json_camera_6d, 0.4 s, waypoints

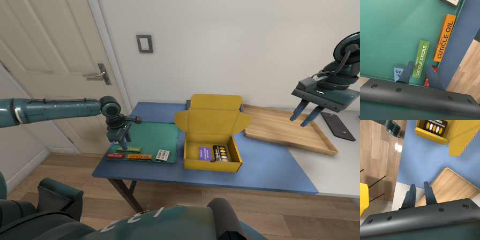R 396 0 397, 0 76 65, -44 -58 69, 22. L -251 111 565, 1 76 65, -8 64 -76, 36. Base. Head 17 40. Camera 502, 0 -77 -64
{"right": {"position": [0.396, 0.000, 0.397], "rotation": [-0.896, 0.290, -0.337, -0.445, -0.577, 0.685], "gripper": 0.022}, "left": {"position": [-0.251, 0.111, 0.565], "rotation": [0.997, 0.045, -0.062, -0.076, 0.645, -0.761], "gripper": 0.036}, "base": [0.000, 0.000, 0.000], "head": [0.289, 0.699]}

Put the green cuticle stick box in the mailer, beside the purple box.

{"right": {"position": [0.396, -0.002, 0.397], "rotation": [-0.896, 0.290, -0.337, -0.444, -0.578, 0.685], "gripper": 0.022}, "left": {"position": [-0.252, 0.135, 0.586], "rotation": [0.998, 0.038, -0.055, -0.067, 0.645, -0.761], "gripper": 0.034}, "base": [0.000, 0.000, 0.000], "head": [0.290, 0.698]}
